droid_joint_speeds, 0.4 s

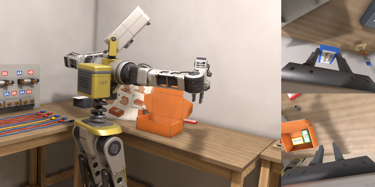R joints 90 80 -75 117 97 -91 23, 389 -329 240, 17 13 -98, 26 -96 -8, 30. L joints 75 89 -65 97 -98 76 22, 445 517 232, 41 9 -91, -23 97 -1, 56. Torso joints 466. Base. Camera -927 -1347 538, 65 74 -17, 75 -65 7

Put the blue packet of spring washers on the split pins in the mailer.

[0.00, 0.00, 0.00, 0.00, 0.00, 0.00, 0.00, 0.73, 0.26, -0.23, 0.33, 0.54, 0.12, 0.65, 0.65, 0.53, 0.000, 0.000, 0.000, 0.000]
